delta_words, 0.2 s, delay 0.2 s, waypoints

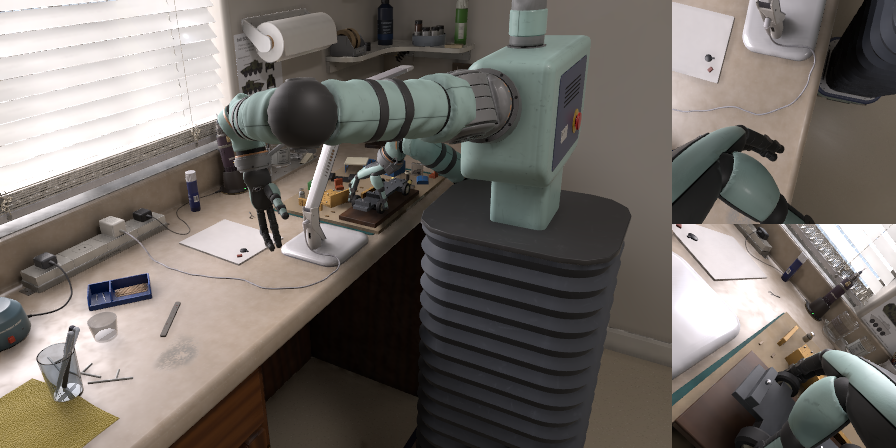R 60 565 1304, 0 100 1, -84 -1 54, 81, tips 12 -8 104, 18 88 105, 3 85 106. L -115 441 909, 39 57 -72, 27 -82 -50, 81, tips 13 10 103, 18 -89 104, 3 -90 105. Base. Camera 612, -2 43 90, 100 4 0

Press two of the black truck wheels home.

R right 7 up 32 away 9 tipaway 0t500494497i500505497m500507498 L right 0 tipaway 0 B500500500
